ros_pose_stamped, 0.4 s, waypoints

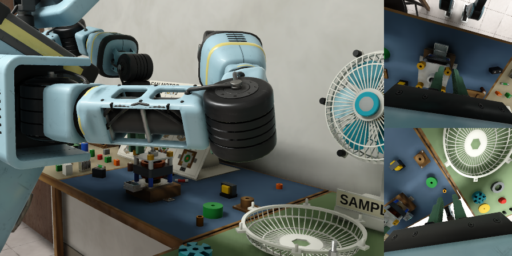R 399 -332 171, 0 0 -100, -34 -94 0, 22. L 400 -30 123, 1 0 -100, -1 100 0, 22. Base. Camera -249 -971 371, 66 73 -17, 75 -66 1
right_pose: {position: {x: 0.3994, y: -0.3318, z: 0.1710}, orientation: {x: -0.985, y: 0.171, z: -0.001, w: 0.002}}
right_gripper: {position: 0.0225}
left_pose: {position: {x: 0.3996, y: -0.0296, z: 0.1229}, orientation: {x: -0.006, y: 1.000, z: 0.000, w: 0.003}}
left_gripper: {position: 0.0216}
base: {forward: 0.0000, left: 0.0000, turn_left: 0.000}

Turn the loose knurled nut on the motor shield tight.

right_pose: {position: {x: 0.3992, y: -0.3319, z: 0.1712}, orientation: {x: -0.985, y: 0.171, z: -0.001, w: 0.002}}
left_pose: {position: {x: 0.3998, y: -0.0299, z: 0.1232}, orientation: {x: -0.460, y: 0.888, z: -0.003, w: 0.001}}
base: {forward: 0.0001, left: 0.0000, turn_left: 0.000}
